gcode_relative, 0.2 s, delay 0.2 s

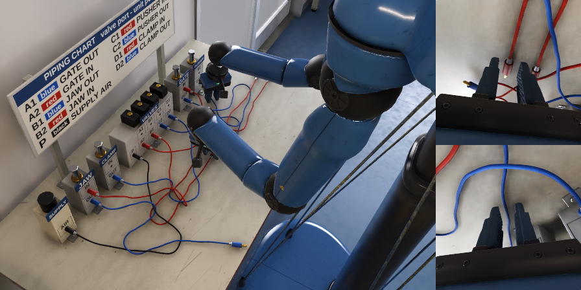R 561 -234 20, 17 -12 -98, 57 82 0, 22. L 434 -13 24, 1 -34 -94, 100 3 0, 30. Base. Camera 43 733 1030, 29 -59 -76, -87 -49 4

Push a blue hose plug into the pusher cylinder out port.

T1 G91 G1 X0.2 Y0.1 Z-1.4
T2 G91 G1 X0.1 Y0.0 Z-1.3
